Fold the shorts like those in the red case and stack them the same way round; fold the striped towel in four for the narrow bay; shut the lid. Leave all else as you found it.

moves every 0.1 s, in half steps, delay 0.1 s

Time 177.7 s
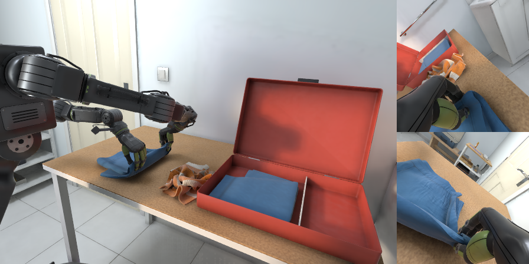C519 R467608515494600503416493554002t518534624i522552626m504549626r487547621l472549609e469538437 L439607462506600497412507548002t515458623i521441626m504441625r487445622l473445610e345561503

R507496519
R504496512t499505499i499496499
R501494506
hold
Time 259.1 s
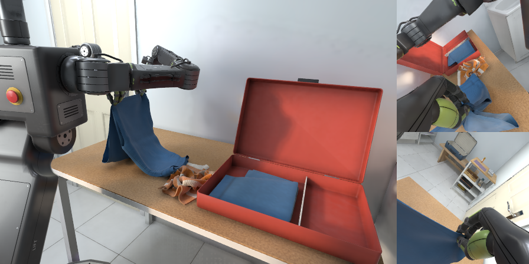C519 R432547541500600500408500538000t517548621i525557626m505553624r488549622l473551610e490515471 L413547489500600500406500535000t518454621i522441626m505447625r487449622l473447609e321515519

hold
hold
hold
hold
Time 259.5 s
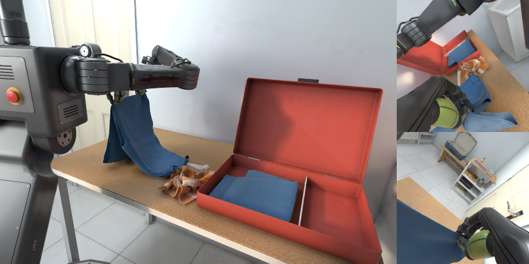C519 R432547541500600500408500538000t517548621i525557626m505553624r488549622l473551610e490515471 L413547489500600500406500535000t518454621i522441626m505447625r487449622l473447609e321515519

hold
hold
R501510496 L502512497
R506528494 L506528494499500497500
R512546493 L512546493
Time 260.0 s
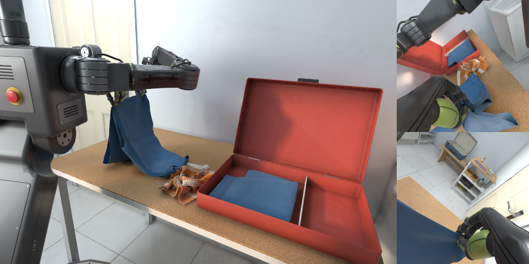C519 R433548541500600500408500538000t517548621i525557626m505553624r488549622l473551610e490515471 L414549489500600500406500535000t518454621i522441626m505447624r487449622l473447609e321516519

R515556491 L515556491
R519560489502500501500 L519562489499500497500
R525560488e514522475 L525560488r500501500
R528558487e511518479 L528558487499500497500
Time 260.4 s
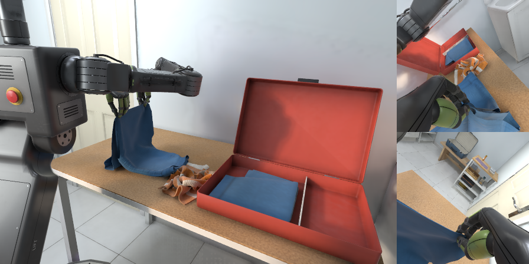C519 R437561539500600500408500538000t517548621i525557626m505553624r488549622l473551610e492521467 L418561487502600499406502535000t518454621i522441626m505447624r487449622l473447609e323524518

R530556486e511520476 L530556484499500497500
R534552484501500503500e511520476 L533554483499500494500
R540550483 L538550482498500492500
R545546482501500503500 L541546481497500491500
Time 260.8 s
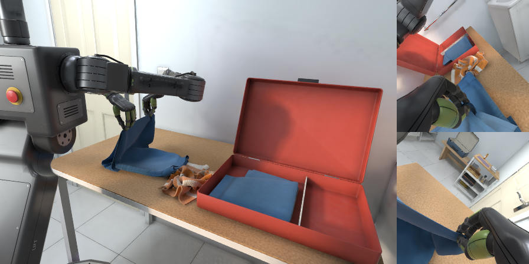C519 R445574536499600501408498538000t517548621i525557626m505553624r488549622l473551610e495525461 L426574485504600498407505535000t518454621i522441626m505447624r487450622l473447609e329532516

R549540480502500504500 L546540480498500489500e534532484
R550536478502500504500 L548538478498498489500e535528482
R550536478502500504500 L548538478497498491500
R548540481501500506500 L546540480497500491500
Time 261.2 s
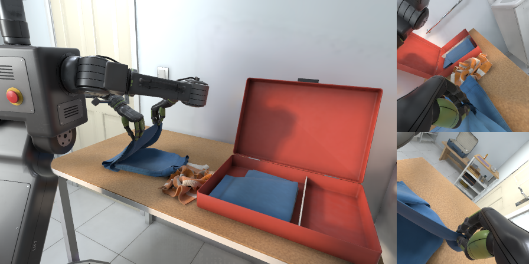C519 R456583532496600502408496538000t517548621i525557626m505553624r488549622l473551610e498528454 L437583480511599496407512535000t518454621i522441626m505447624r487450622l473447609e335539513

R546544480501500506500 L544544481498500489500
R543546482504500505500 L541546481496500488500
R540548483504500505500 L538548482496500488500
R540550483501500506500 L535552482497500491500e522556459
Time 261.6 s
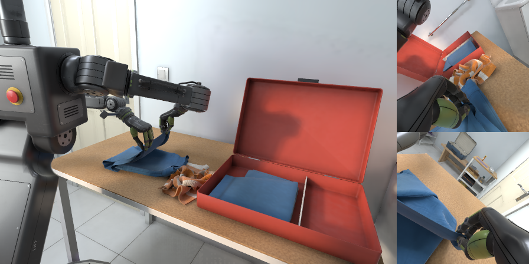C519 R465592529492600503408492538000t517548621i525557626m505553624r488549622l473551610e499531449 L446592477518598493408519535000t518454621i522441626m505447624r487450622l473447609e342547507

R537552484501500506500 L533554483498500489500e521560454
R533554486503500507500 L531556485496500488500
R529554488503500507500 L528554487496500488500
R522544488504500505500 L518546490496498488500
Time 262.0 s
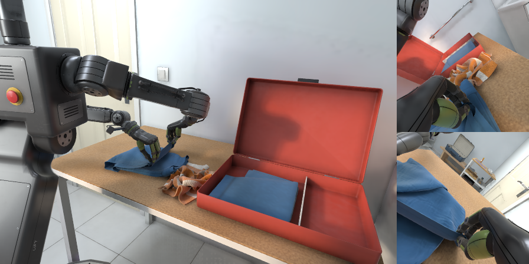C519 R475605525487599505409486538000t517548621i525557626m505553624r488549622l473551610e498536447 L455605474526596490410528534000t518454621i522441626m505447624r487450622l473447609e346558498

R513530492504500505500 L509532494498498489500
R505514496 L502516497
Li498519492
hold
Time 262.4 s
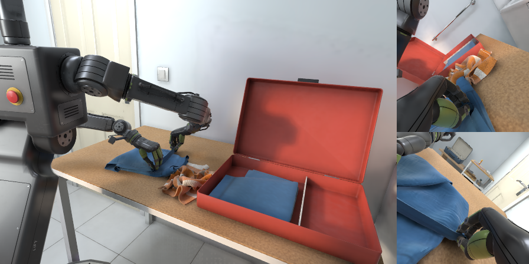C519 R477612524484598507409482538000t517548621i525557626m505553624r488549622l473551610e497541447 L458612473532594489412534533000t518454621i522441626m505447624r487450622l473447609e347564493

hold
hold
hold
L495496497
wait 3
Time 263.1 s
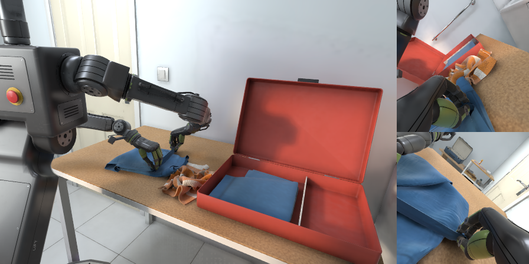C519 R477612524484598507409482538000t517548621i525557626m505553624r488549622l473551610e497541448 L458611473532594489412534533000t518454621i522441626m505447624r487450622l473447609e347564494

R502504497t501516492i495484493m500495498l500501500
R505508496t500504498i495491496m500500499r500505500l499505500
R508506495t499487503i497502499m499509501r500514501l499509500
R508500495t498485503i498503499r500507500l498510500e499496504
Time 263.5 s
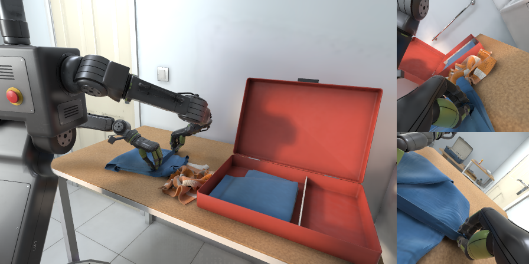C519 R478613524484598507409482538000t517547621i522558626m504553624r488552622l472554610e497541448 L458611473532594489412534533000t518454621i522441626m505447624r487450622l473447609e347564494

R508498495t498476503i499511499m500515501r500513500l500513500
R506496494t499484501r500508499l501510500
Rt500492500i500507500m500506500r500508500l501507500
Rt500499500
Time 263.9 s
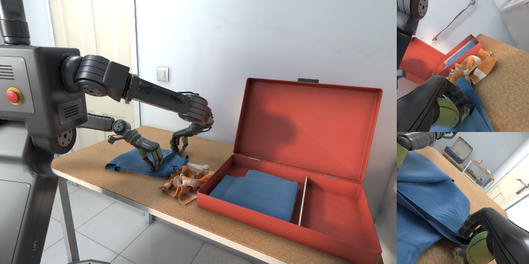C519 R480613523484598507409482538028t515525624i521568625m504568625r488566621l472568610e497540448 L458611472532594489412534533000t518454621i522441626m505447624r487450622l473447609e347564494

Rr500502500
Ri500499500
R499498497t500499500i500501500m500501500r500502500l500502500
R509494494
R517488492499500497500t500497500i500504500m500503500r500504500l500504500
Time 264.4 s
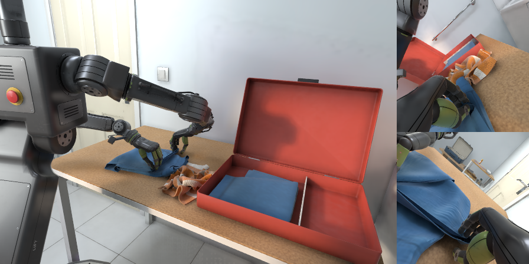C519 R481613523484598507409482538030t515524624i521569625m504569625r488569622l472571610e497540448 L458611472532594489412534533000t518454621i522441626m505447624r487450622l473447609e347564494

R519472493497502493500
R509454494495502492500t500496500i500504500m500504500r500504500l500504500
R492438497495506490500
R476426501494510487500t500496500i500503500m500504500r500504500l500504500
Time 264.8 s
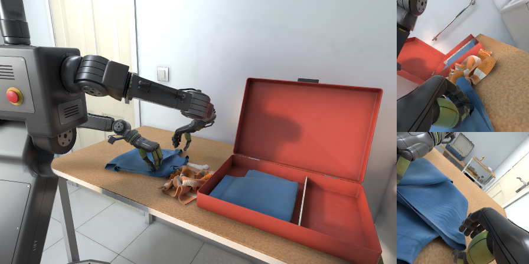C519 R484606522488599505409487539037t515521624i521573625m504573625r488574622l473575610e499537446 L458612472532594489412534533000t518454621i522441626m505447624r487450622l473447609e347564494

R463424505493512486500
R455426507494512487500t500497500i500503500m500503500r500503500l500503500
R447430508497512491500
R440438508498514496500t500498500i500502500m500502500r500502500l500502500e504476501
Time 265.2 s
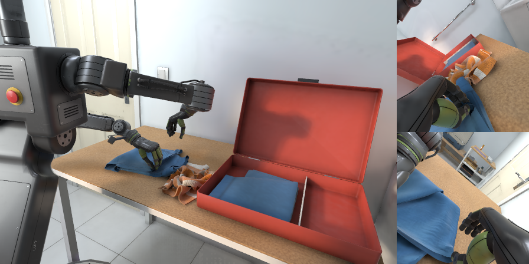C519 R476591523499600501412498547044t515517624i521577625m504577625r487577622l473579610e502529442 L458611472532594489412534533000t518454621i522441626m505447624r487450622l473447609e347564494

R433448511498516499500e502480508
R427456512500516500500t500498500i500502500m500502500l500502500
R422464513500514500500r500501500
R425470513500512500500
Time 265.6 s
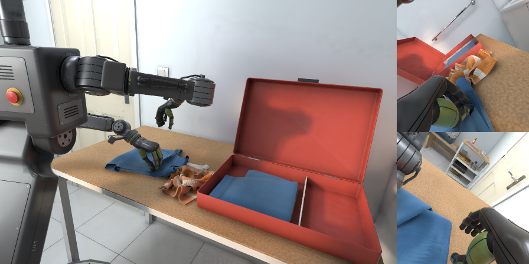C519 R462581526500600500418500557048t514516624i521579625m504579625r487579622l473581610e502525443 L458612472532594489412534533000t518454621i522441626m505447624r487450622l473447609e347564494

R436476511500510500500
R454482508500508500500
R475490502
hold
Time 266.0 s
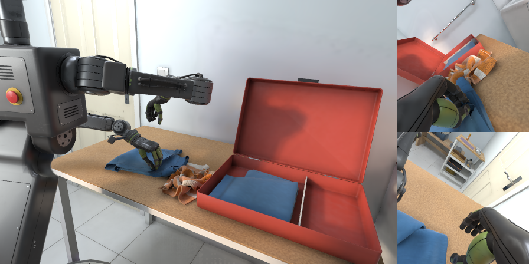C519 R451577528500600500422500562049t514515624i521579625m504579625r487579622l473582610e501525448 L458611473532594489412534533000t518454621i522441626m505447624r487450622l473447609e347564494

hold
hold
R498498499 L502504497t500482491i498517493m500505497r500499500
L505508496t498495497i499510496m500499499r500495500l499495501
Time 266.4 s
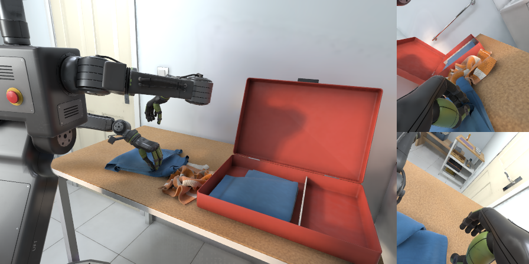C519 R450577528500600500422500562049t514515624i521579625m504579625r487579622l473582610e501525448 L458612472532594489412534533000t518454621i522441626m505447624r487450622l473447609e347564494

L506506494t497510502i499499499m499492501r500488500l499492500
L506500494t497514503i500498499m500491501r501494499l500494500
L506498494t497521503i499491499m500486501r501492499l500492500
L505498496500500500500t498518502m500492500r500491500l500492500
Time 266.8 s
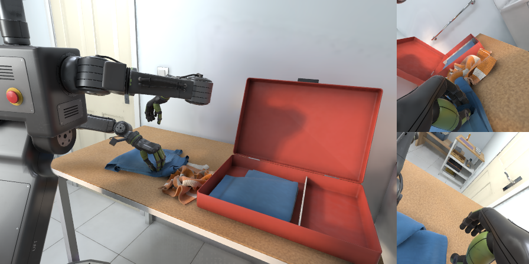C519 R450577528500600500422500562049t514515624i521579625m504579625r487579622l473582610e501525448 L460613472532594488412534533009t516464623i521440625m504439625r488441621l472440609e349564492

Lt499515501i500495500l500492500
L498500499t499512500l500494500
Lt500510501
hold
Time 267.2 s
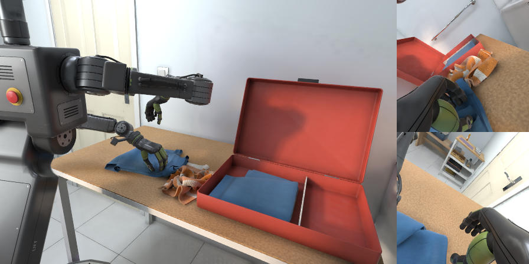C519 R450577528500600500422500562049t514515624i521579625m504579625r487579622l473582610e501525448 L461613471532594488412534533027t515475623i521433625m504433625r487432622l472431609e350564492

L497500501t501498500i500501500r500505500l500504500
L506492494499500497500t501491499i500504500m500502500
L515478491499500494500t501489498i500505499m500502499
L510456492t500494499i500501499m500501499r500499500l500499500
L492440497500500500500t500506501i500494500m500495500r500493500l500494500
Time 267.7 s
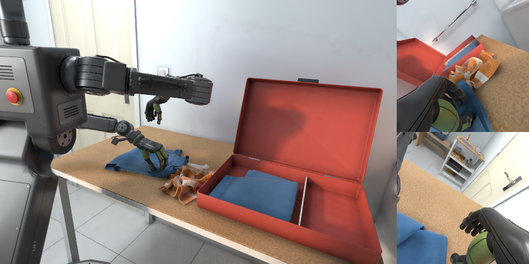C519 R450577529500600500422500562049t514515624i521579625m504579625r487579622l473582610e501525448 L463611470534593488413536533018t516468623i521436625m504434625r487437622l472434609e352564491

L471434505503500507500t499513502i500490501m500492501r500491500l500490500
L455434511504500512500t499512502i500492501r500492500e475460546
L441436517504500512500t500510501i500493501m500494501r500493500l500493500e467458547
L434442517504500512500i500495500m500496500r500495500
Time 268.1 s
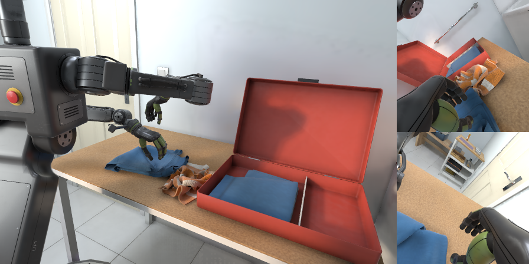C519 R450577528500600500422500562049t514515624i521579625m504579625r487579622l473582610e501525448 L458598472530595489411532533034t515477624i521428625m504427625r487428622l472425610e348558498

L428452520505500515500t500504500m500497500r500496500l500497500
L424462522505502515500t500503500i500498500m500498500r500497500l500498500
L423470523505502515500
L420478524505500515500i500499500m500498500l500499500
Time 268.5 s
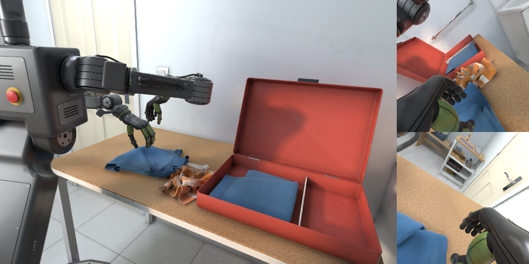C519 R450577529500600500422500562049t514515624i521579625m504579625r487579622l473582610e501525448 L442588476520598493408521534045t515483624i521423625m504423625r487422622l472421610e338550507

L418480523506500513500i500499500m500499500
L417484525504500512500t500501500m500499500r500499500l500499500
L417486525504502512500e440470518
L417488525504502512500t500501500i500499500m500499500l500499500e438470514
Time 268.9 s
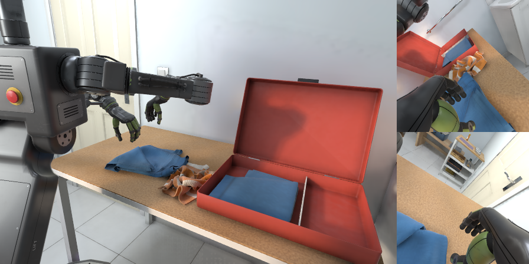C519 R450577529500600500422500562049t514515624i521579625m504579625r487579622l473582610e501525448 L425584482511599497407511534047t515484625i521422625m504422625r487421622l472420610e324545512

L417490525502500511500e434474509
L420492524503500509500
L434494521505500508500
L452496514503500507500
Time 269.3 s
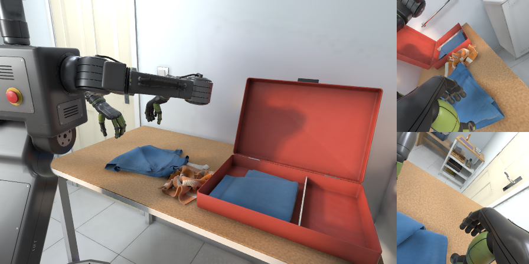C519 R450577529500600500422500562049t514515624i521579625m504579625r487579622l473582610e501525448 L407582488503600499406503535049t515485625i521421625m504421625r487421622l472419610e310539514

L475498505
hold
L498498499
hold
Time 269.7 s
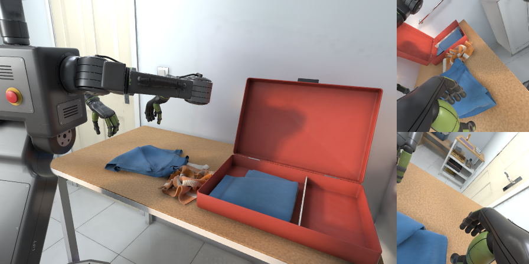C519 R450576529500600500422500562049t514515624i521579625m504579625r487579622l473582610e501525448 L400581490500600500406500535049t515485625i521421625m504421625r487421622l472419610e305538514

R495498497i500499500m500499500l500499499 L496496499
R488498490500498500500 L480494506
R478498479t501501500i500500501m501500500r500498500l500498500 L460490514
R465502465500496500500t501506500i500498500m500499500 L437486523
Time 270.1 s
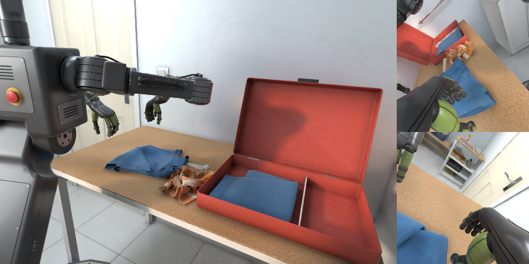C519 R449577528500600500421500562049t514515624i521579625m504579625r487579622l473581609e501525448 L399581491500600500406500535049t515485625i521421625m504421625r487421622l472419610e303537514

R453506455500494500500t500503500i500497500m500497500r500497500l500498500 L420482531
R444510447500492500500t501509499i500495499l500498500 L415482535
R441514440500492500500t500501500i500497500m500497500r500497500l500497500 L417484536
R438520438500492500500t500506500i500497500m500499500 L426488533
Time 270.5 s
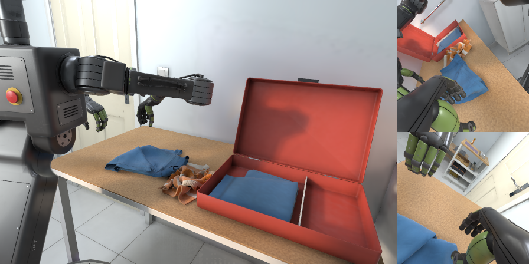C519 R440578519500600500419500559041t515520624i521576625m504576625r487577622l473578609e502525445 L383578497500600500406500535049t515485625i521421625m504421625r487421622l472419610e287534509

R436522437500492500500t499498501i500499501m500498501e498506499 L435492529
R436526437500492500500t500503500i500499500m500499500e498508503 L446498524
R435530438500494500500t500498500m500499500r500499500l500499500e496512509 L454500523
R435536438500494500500m500499500e491524513 L462500518
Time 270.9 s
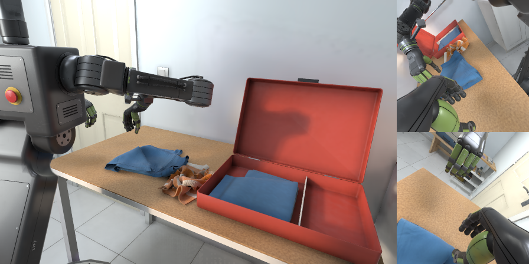C519 R427584506500600500416500554036t515522624i521573626m504574626r487575622l473576609e502526444 L369576504501600500406500535049t515485625i521421625m504421625r487421622l472419610e274532503

R438538441500494500500m500499500r500499500 L466498516
R442542443500494500500r500499500 L469498515
R442548446500494500500m500499500 L471498515
R452560452500494500500 L475498512
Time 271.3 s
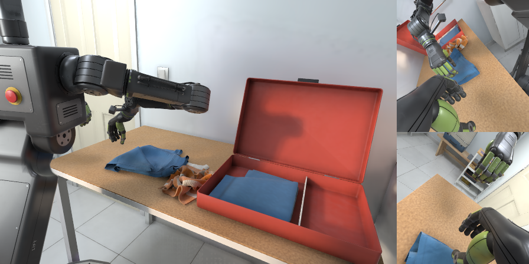C519 R413593493501600500413501550037t515521624i521573625m504573625r488573622l473576609e500533447 L362576508500600500406500535049t515485625i521421625m504421625r487421622l472419610e268531499

R465570463500494500500 L480500509
R478564476500494500500 L488498504
R488548485500494500500 L494498501
R495524492 L497498501
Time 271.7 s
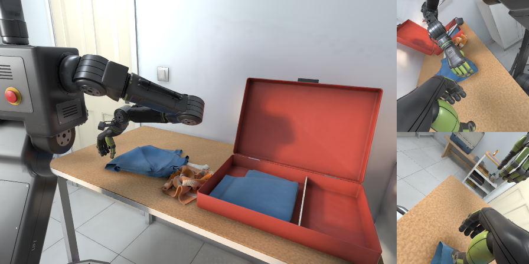C519 R405607485501600499411502546037t515521624i521573625m504573625r488573622l473576609e495543449 L358576510500600500406500535049t515485625i521421625m504421625r487421622l472419610e266530497

hold
hold
hold
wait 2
R502500501 L501498498
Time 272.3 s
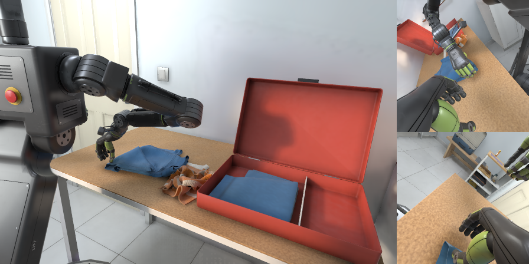C519 R405610484501600499410501545037t515521624i521573625m504573625r488573622l473576609e495545448 L357576511500600500406500535049t515485625i521421625m504421625r487421622l472419610e265530497

hold
R503498499
hold
hold
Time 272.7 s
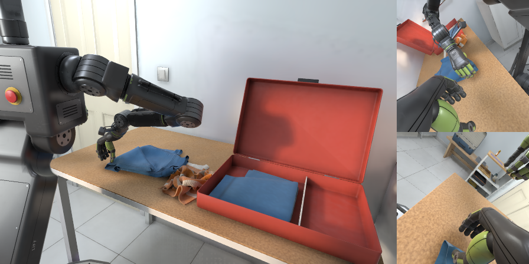C519 R405610485501600499411502545037t515521624i521573625m504573625r488573622l473576609e495545448 L357576511500600500406500535049t515485625i521421625m504421625r487421622l472419610e266530497

R510506495
R523516494
R519522493 L501500498
R506522494
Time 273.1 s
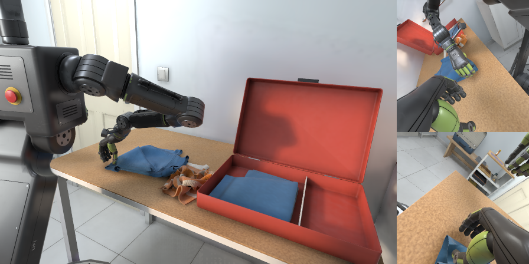C519 R408613484501600499411502545037t515521624i521573625m504573625r488573622l473576609e496544446 L357576511500600500406500535049t515485625i521421625m504421625r487421622l472419610e266530497

R499520497
R498514499i500501500r500497500l500496500
R501506498t500506499i500497499m500498499r500494500l500494500
R504500498t500504500i500496500m500496500r500496500l500496500
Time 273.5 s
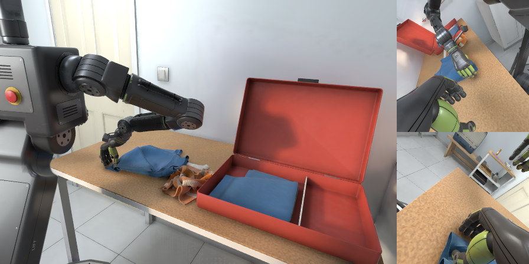C519 R408616484501600499410501545037t515520624i521573625m504572625r488571622l473573609e496545445 L358577511500600500406500535049t515485625i521421625m504421625r487421622l472419610e266530497

R505500496
R505500496t500503501i500497501m500496501r500498500l500498500
R505502496499500497500t500503500i500496500m500497500
Rt500503500i500495500m500495500r500496500l500496500
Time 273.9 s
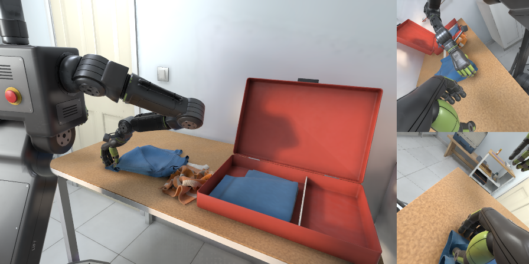C519 R410616483502600499411502545028t515525624i521568625m504568626r488567622l473570609e496545445 L358577511500600500406500535049t515485625i521421625m504421625r487421622l472419610e266530497

R505502496i500498500m500499500r500496500l500496500
Rt501510498i500495499m500497499r500495500l500495500
R505500496498500499500t502521494i500490497m500494498r500496500l500495500
R505500496t503528490i499486495m500491497r500497500
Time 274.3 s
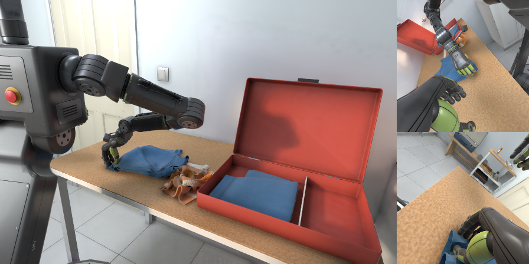C519 R410616483503600499411503545017t516531623i521563625m504564625r488562622l473565609e496544445 L358577511500600500406500535049t515485625i521421625m504421625r487421622l472419610e266530497

R505500496499500497500i499488496r500497500l500497500
R505500496i500490497m500494498r500497500l499497500
R503498495t502513494i500489497r500497500l499497500
R503500495t502514494i500488496m500495499r500497500l500497500
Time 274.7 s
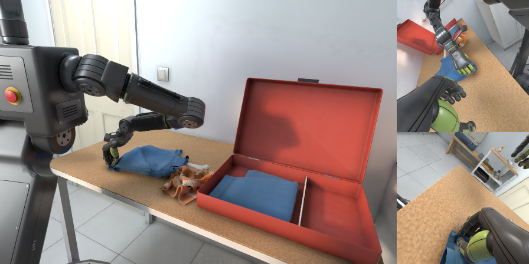C519 R412617482504600498411505545000t517545620i521558624m504557623r488558622l472560609e496544444 L358577511500600500406500535049t515485625i521421625m504421625r487421622l472419610e266530497

R503500495t501515493i499487496r500497500l500497500
Rm501495499r500497500
Rt502516492i499486495r500497500l500498500
Rm500495499l500498500
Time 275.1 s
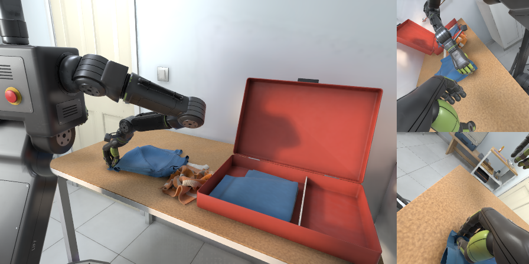C519 R412616482504600498411504545000t516545620i520558624m504555624r488555622l472557609e497543444 L358577511500600500406500535049t515485625i521421625m504421625r487421622l472419610e266530497

Rt502517492i500486495m500495498r500498500l500498500
Ri500485495
Rt502518492m500495498l500499500
Rm500494498r500499500l500499500
Rt501519491i498485494r500498500l500499500
Ri498484494m501494498l500498500
hold
R499500497t502520491r500499499
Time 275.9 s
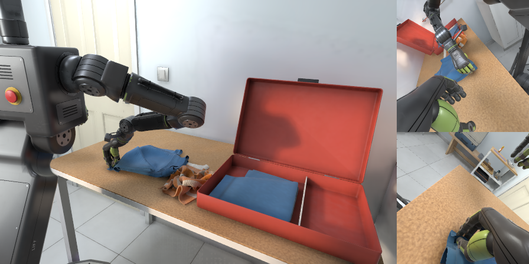C519 R412616482504600498411504545000t517545621i521557625m504553624r487552622l472553609e497543444 L358577511500600500406500535049t515485625i521421625m504421625r487421622l472419610e266530497

R500486500m500494497r500499499
R503470502498498499500i499483493r500498500l500499500
R507450512501496498500t502520490m500493497
R509436520501496498500i498482493
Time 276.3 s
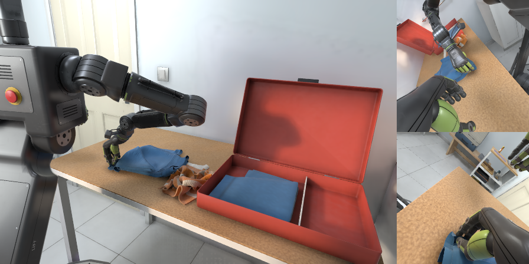C519 R413612483505600498410505544000t517545622i523557626m504553624r487551622l472552609e497542444 L358577511500600500406500535049t515485625i521421625m504421625r487421622l472419610e266530497

R512432525500496500500t501520490l500499500
R516432530499494502500t501521490m501494497
R519436534501494503500
R523440539502494504500r500499500l500499500e509460504
